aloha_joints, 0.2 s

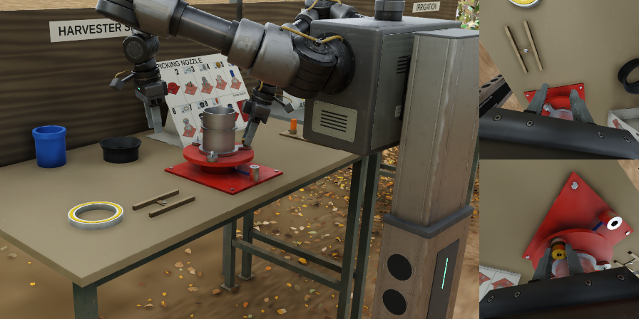R joints 101 5 -109 111 -58 -10 141, 462 25 91, 18 25 -95, -80 60 0, 26. L joints 118 45 -122 105 -68 23 40, 506 322 173, -4 -15 -99, 95 -31 0, 42. Torso joints 748. Base. Camera -642 1130 565, 68 -66 -33, -69 -72 3
[2.063, 0.784, -2.124, 1.829, -1.189, 0.399, 0.705, 0.38, 1.762, 0.079, -1.904, 1.937, -1.016, -0.180, 2.466, 0.23, 0.748, 0.000, 0.000, 0.000]

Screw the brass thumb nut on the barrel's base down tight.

[2.063, 0.784, -2.124, 1.829, -1.189, 0.399, 0.705, 0.39, 1.762, 0.078, -1.904, 1.937, -1.017, -0.182, 2.475, 0.34, 0.748, 0.000, 0.000, 0.000]
